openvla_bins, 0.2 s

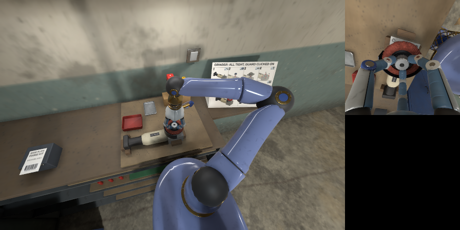R 10 51 670, -1 62 78, -1 78 -62, 31, tips 0 -25 147, 21 10 148, -19 12 147. Base. Head -14 52. Camera 694, 0 -62 -78

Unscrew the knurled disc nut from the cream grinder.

128 128 128 128 182 196 59 128 126 128 130 129 128 126 128 128 128 128 128 128 128
